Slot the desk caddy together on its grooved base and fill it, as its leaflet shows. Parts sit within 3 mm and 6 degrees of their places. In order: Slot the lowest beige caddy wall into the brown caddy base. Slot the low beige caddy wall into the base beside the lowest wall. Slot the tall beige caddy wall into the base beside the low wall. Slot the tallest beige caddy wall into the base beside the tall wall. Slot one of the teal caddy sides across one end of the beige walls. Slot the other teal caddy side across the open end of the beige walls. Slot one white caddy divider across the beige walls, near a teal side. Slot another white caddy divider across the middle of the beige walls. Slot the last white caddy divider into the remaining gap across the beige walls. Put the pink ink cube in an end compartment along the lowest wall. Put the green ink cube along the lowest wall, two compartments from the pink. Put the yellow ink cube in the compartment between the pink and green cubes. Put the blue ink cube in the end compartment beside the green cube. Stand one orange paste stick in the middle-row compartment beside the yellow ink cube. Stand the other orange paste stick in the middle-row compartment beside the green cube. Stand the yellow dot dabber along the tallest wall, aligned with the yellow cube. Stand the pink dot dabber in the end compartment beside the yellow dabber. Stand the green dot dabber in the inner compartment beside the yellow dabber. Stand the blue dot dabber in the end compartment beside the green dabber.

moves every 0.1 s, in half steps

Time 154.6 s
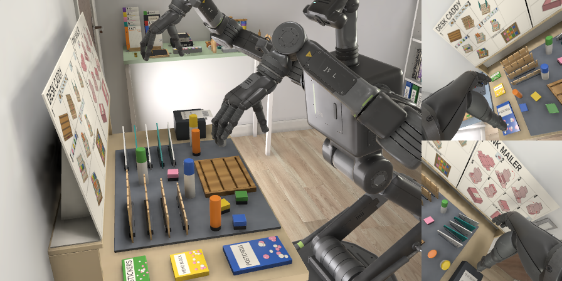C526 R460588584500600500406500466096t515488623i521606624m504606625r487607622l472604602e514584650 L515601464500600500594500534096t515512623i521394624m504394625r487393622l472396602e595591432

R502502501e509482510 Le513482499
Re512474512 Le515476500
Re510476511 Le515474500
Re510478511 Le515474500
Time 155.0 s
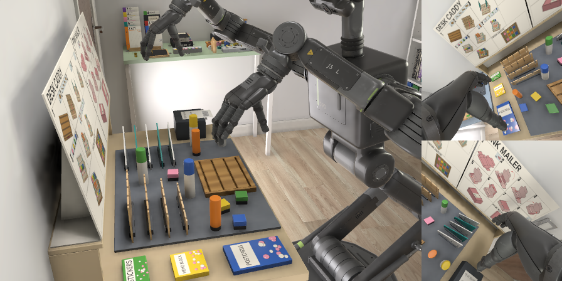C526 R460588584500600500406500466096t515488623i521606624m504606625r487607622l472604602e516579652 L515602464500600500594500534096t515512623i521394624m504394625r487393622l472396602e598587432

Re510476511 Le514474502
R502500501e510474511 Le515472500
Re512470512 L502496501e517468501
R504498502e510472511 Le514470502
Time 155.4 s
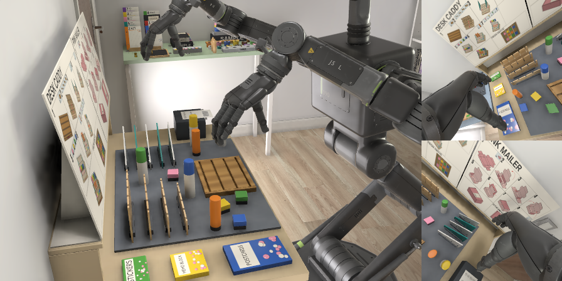C526 R460588584500600500406500466096t515488623i521606624m504606625r487607622l472604602e519574654 L515602464500600500594500534096t515512623i521394624m504394625r487393622l472396602e602581432

Re508480508 L503498499
R502496501 L502496501
Re502492501 Le504492500
L502496501
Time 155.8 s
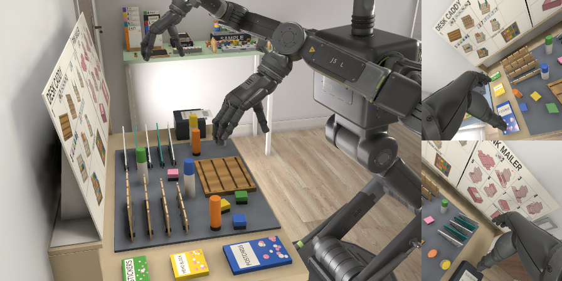C526 R460588585500600500406501466096t515488623i521606624m504606625r487607622l472604602e520571655 L515602464500600500594500534096t515512623i521394624m504394625r487393622l472396602e603578433

hold
hold
hold
hold
hold
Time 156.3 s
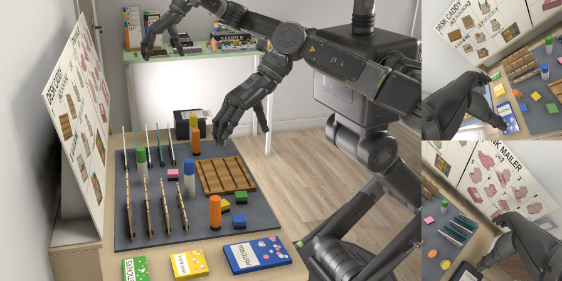C526 R460588585500600500406500466096t515488623i521606624m504606625r487607622l472604602e520571656 L515602464500600500594500534096t515512623i521394624m504394625r487393622l472396602e603577433

B501504492
B502512475
B503520458
B504524450
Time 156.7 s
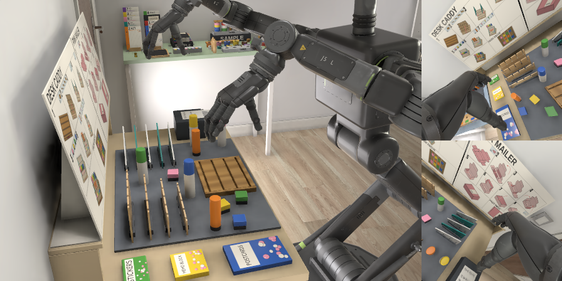C526 R462588591500600500404500472096t515488623i521606624m504606625r487607622l472604602e526571657 L510601467500600500596500528096t515512623i521394624m504394625r487393622l472396602e596577429

B504522456
B503515470
hold
hold
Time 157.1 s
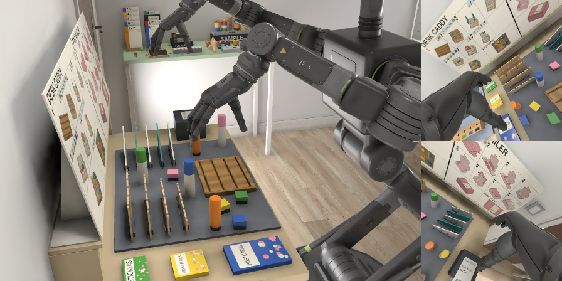C526 R467588596500600500402500481096t515488623i521606624m504606625r487607622l472604602e536571658 L502602468500600501598500519096t515512623i521394624m504394625r487393622l472396602e584577425

hold
hold
hold
hold
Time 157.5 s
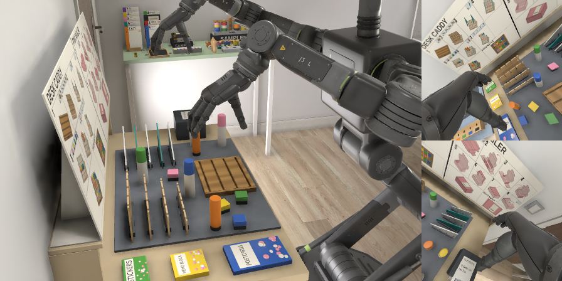C526 R466588598500600500402500480096t515488623i521606624m504606625r487607622l472604602e536571659 L503601470500600500598500519096t515512623i521394624m504394625r487393622l472396602e585577426

hold
hold
hold
hold
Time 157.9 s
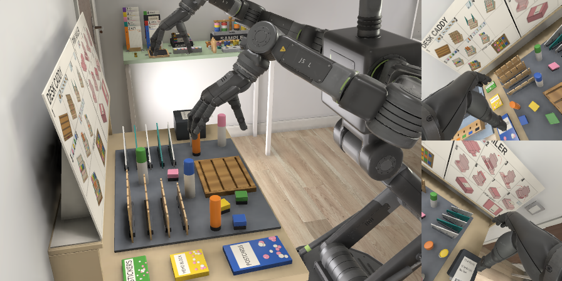C526 R466588597500600500402500480096t515488623i521606624m504606625r487607622l472604602e536571658 L503602469500600500598500519096t515512623i521394624m504394625r487393622l472396602e585577425

R503498499498500499500
R505500493495500498500
R508502486489502495500
R512504479483502495500
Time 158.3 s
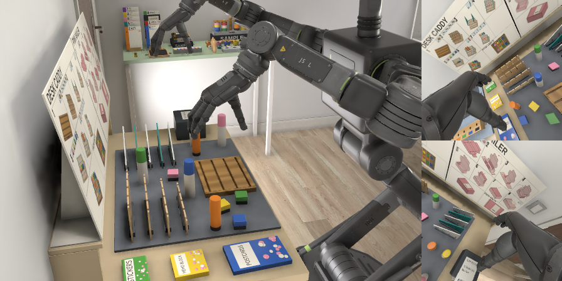C526 R467588596502600496402501481096t515488623i521606624m504606625r487607622l472604602e536571658 L503602469500600500598500519096t515512623i521394624m504394625r487393622l472396602e585577425

R517506471475502491500
R522508464469504486500e502508505
R526506457462506481500e505508509
R531502450456508476500e505510509
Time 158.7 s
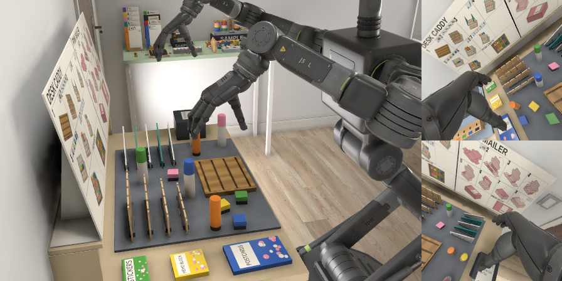C526 R471590588510597477402506483096t515488623i521606624m504606625r487607622l472604602e536573660 L503602469500600500598500519096t515512623i521394624m504394625r487393622l472396602e585577425

R537498446449510471500e508512512
R541492442445512465500
R543482442440514458500
R543472442436518452500e507522514
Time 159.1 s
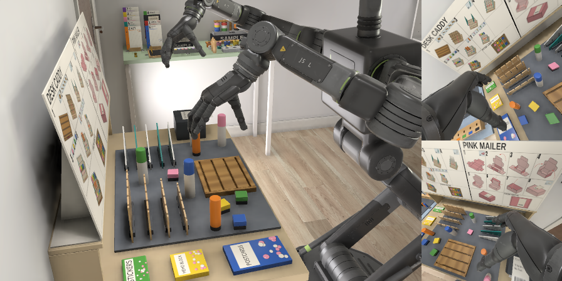C526 R479588575527578443404522485096t515488623i521606624m504606625r487607622l472604602e537576662 L503602469500600500598500519096t515512623i521394624m504394625r487393622l472396602e585577425

R543462447433520444500e509522515
R541450452432522437500e511520516
R537442462430522430500e511524516
R527430473428524420500e517522521
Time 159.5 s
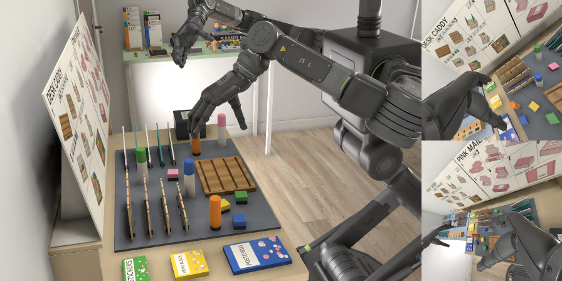C526 R487577564538528412417553481096t515488623i521606624m504606625r487607622l472604602e539580665 L503601469500600500598500519096t515512623i521394624m504394625r487393622l472396602e585577425

R517428486428524411500e514522517
R505424498427524402500e516522518
R493428512430522397500e516526518
R475430526428522392500e520520520
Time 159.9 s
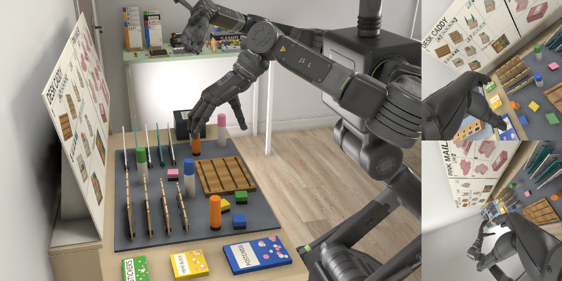C526 R487560563518462409457580458096t515488623i521606624m504606625r487607622l472604602e543585669 L503602469500600500598500519096t515512623i521394624m504394625r487393622l472396602e585577425

R459434539427520387500
R445442550425520384500
R437460559422518378500
R430484565423516377500
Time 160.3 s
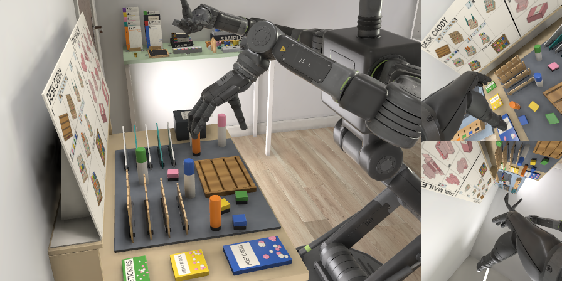C526 R475548573461429441508561421096t515488623i521606624m504606625r487607622l472604602e547588672 L503602469500600500598500519096t515512623i521394624m504394625r487393622l472396602e585577425

R425498570424518381500
R426504568427524393500
R432514566434528403500
R441528564435528404500
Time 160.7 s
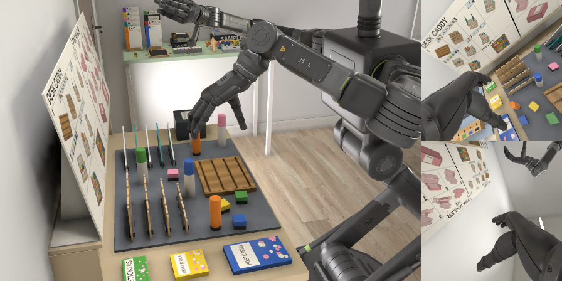C526 R458550588410460482519501402096t515488623i521606624m504606625r487607622l472604602e549589674 L502602469500600500598500519096t515512623i521394624m504394625r487393622l472396602e585577425

R456544559438528407500
R473560551440528408500e505500504
R489572545446528410500
R504580537448526414500
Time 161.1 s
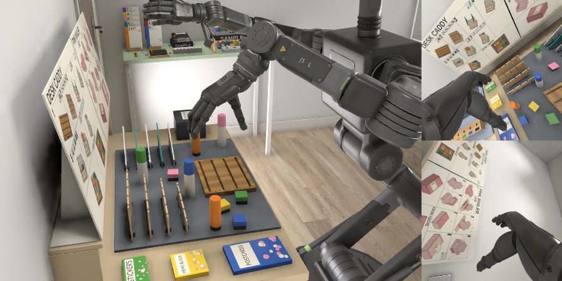C526 R450564600402520505487458410096t515488623i521606624m504606625r487607622l472604602e550588675 L503602469500600500598500519096t515512623i521394624m504394625r487393622l472396602e585577425

R518580530453528418500
R532580523459528421500
R543574517465526426500
R551566514469526432500
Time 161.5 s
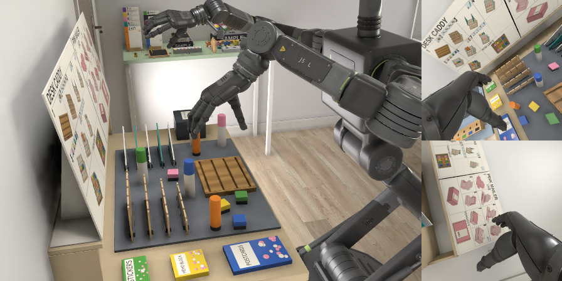C526 R456582605428569507446452431096t515488623i521606624m504606625r487607622l472604602e550587675 L502602469500600500598500519096t515512623i521394624m504394625r487393622l472396602e585577425

R556560512475526437500
R559552511480524441500
R560544509485522445500
R560536509489520451500
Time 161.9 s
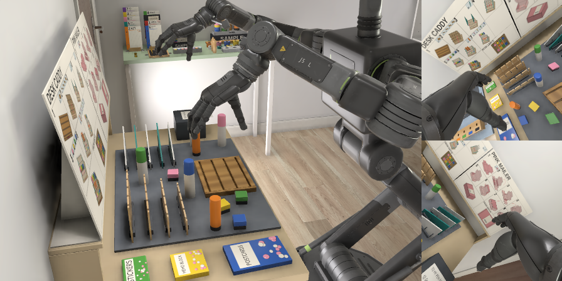C526 R469595607463593503420470449096t515488623i521606624m504606625r487607622l472604602e550587675 L503602469500600500598500519096t515512623i521394624m504394625r487393622l472396602e585577425

R557528505493518457500
R552524506494514464500
R546518505496512470500
R539514506498510475500
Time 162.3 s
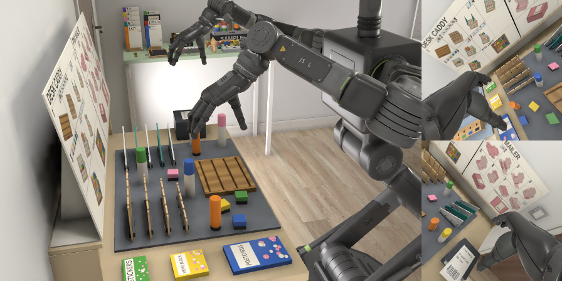C526 R480601608489599501409490459096t515488623i521606624m504606625r487607622l472604602e551586675 L503602469500600500598500519096t515512623i521394624m504394625r487393622l472396602e585577425

R531508505498508479500
R523504502499506487500
R514502502500504491500
hold
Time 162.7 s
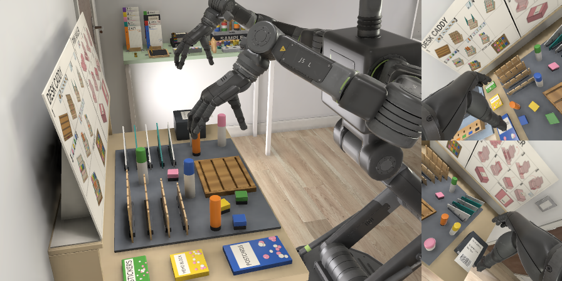C526 R485602608499600500407499463096t515488623i521606624m504606625r487607622l472604602e551586675 L503602469500600500598500519096t515512623i521394624m504394625r487393622l472396602e585577425

hold
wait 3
R503496499
R504494500
hold
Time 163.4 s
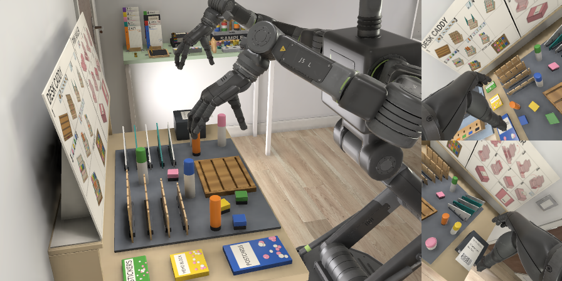C526 R485602608500600500407500463096t515488623i521606624m504606625r487607622l472604602e551586675 L503602469500600500598500519096t515512623i521394624m504394625r487393622l472396602e585577425

hold
R503498499
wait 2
Ri501500500r500494501l500499501
Ri502500500m501500500r500467498l502482507
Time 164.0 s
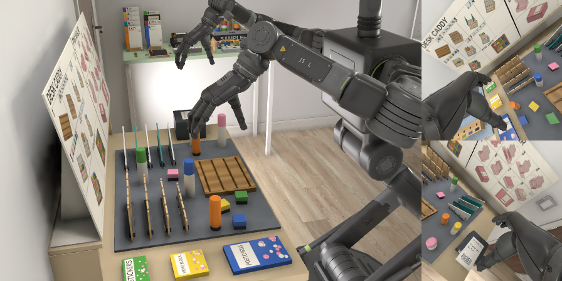C526 R485602608500600500407500463096t515488623i522605624m504606625r487602622l472603603e551586675 L503602469500600500598500519096t515512623i521394624m504394625r487393622l472396602e585577425

Rm502500500r502439474l505451500
Ri502500500r502447453l507439474
Rr504473453l505459452
Rl503486463
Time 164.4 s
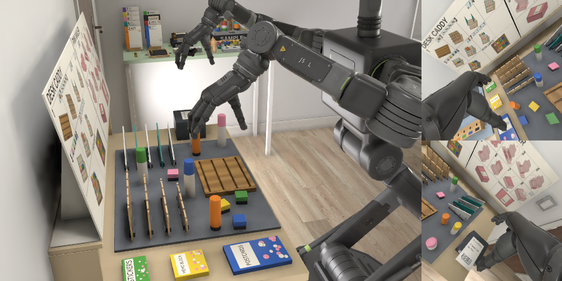C526 R485602608500600500407500463096t515488623i524605624m506606625r490540573l479537570e551586675 L503602469500600500598500519096t515512623i521394624m504394625r487393622l472396602e585577425

Rr500499492
Rr500500498
Rr500500498l501500498
Rr500500498 Li501500500r500507501l500501500
Rr500500498l501500498 Li502500500m501500500r500533498l502518507
Rr500500498 Lm502500500r501561474l505549500
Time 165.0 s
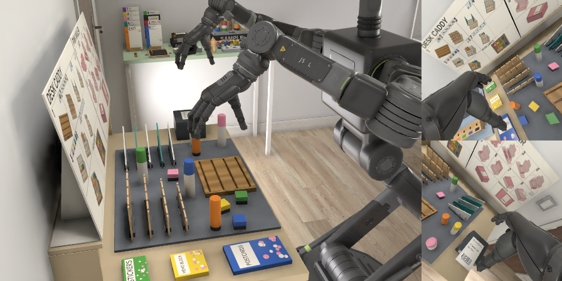C526 R485602608500600500407500463096t515488623i524605624m506606625r490540568l479538561e551586675 L503602469500600500598500519096t515512623i522395624m504394625r487407623l472401605e585577425

Li502500500r502553453l507561474
Rl500501499 Lr499527452l504541454
Lr501505472l501513463
Lr501501493l500500482
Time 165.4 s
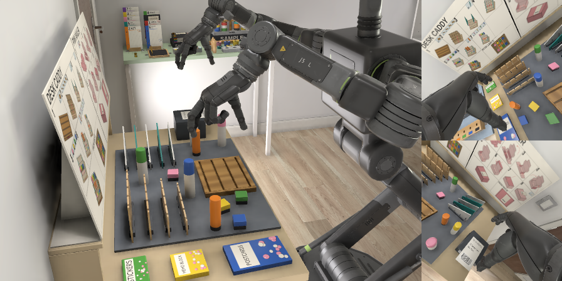C526 R485602608500600500407500463096t515488623i524605624m506606625r490540566l479539560e551586675 L503602469500600500598500519096t515512623i524395624m506394625r489460570l478462566e585577425

Lr501500498
L499504502t500495501i500508501m500505500r501500498l501500497
L494516504t500490501i500514501m500511500
L483538510499500502500t500489501i500513500m500512500
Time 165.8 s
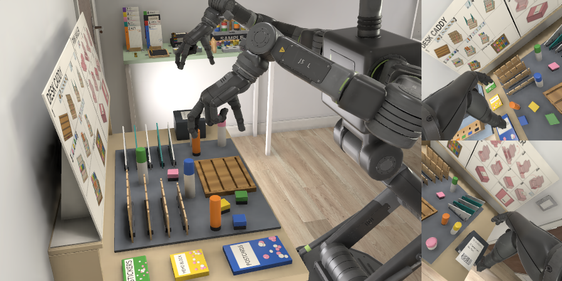C526 R485602608500600500407500463096t515488623i524605624m506606625r490540566l479539560e551586675 L502603470500600500598500519090t515507624i524404626m506400625r490460567l479461560e584578426

L471562516499500506500t500487500i500511500m500512500
L461582520499500508500t500488500i500512500m500512500
L455596522498500510500t500488500i500512500m500512500
L454598526498500510500t500487500i500512500m500512500e467538516
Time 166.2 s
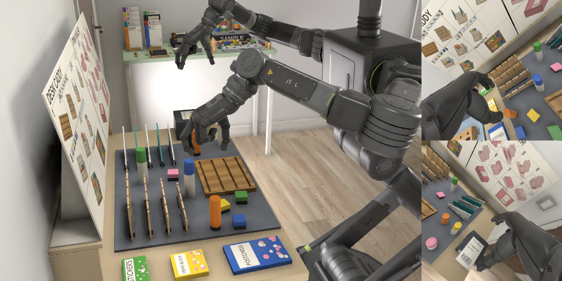C526 R485602608500600500407500463096t515488623i524605624m506606625r490540566l479539560e551586675 L494618473496600499598504519059t515491624i524420625m506416625r491460567l479461560e580584427

L454600526497498512500t500489500i500512500m500512500e469538517
L454598526497498512500t500490500i500512500m500512500
L455598524497500512500t500491500i500512500m500512500
L460590522499500508500t500490500i500506500m500511500
